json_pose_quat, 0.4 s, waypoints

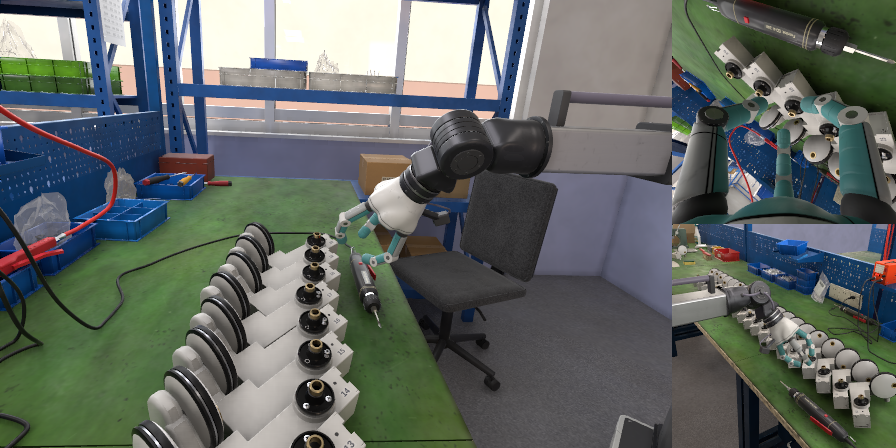R 610 -683 140, -2 -65 -76, 90 33 -30, 44, tips 0 -30 147, 26 15 146, -26 15 147. Camera 1126 -298 379, -72 -62 -31, -66 75 5
{"arm": {"position": [0.610, -0.683, 0.140], "rotation": [0.177, 0.496, 0.795, -0.299], "gripper": 0.044, "thumb": [0.000, -0.030, 0.147], "index": [0.026, 0.015, 0.146], "middle": [-0.026, 0.015, 0.147]}}

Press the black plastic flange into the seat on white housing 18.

{"arm": {"position": [0.580, -0.648, 0.146], "rotation": [0.187, 0.494, 0.790, -0.310], "index": [0.027, 0.016, 0.147], "middle": [-0.026, 0.014, 0.147]}}
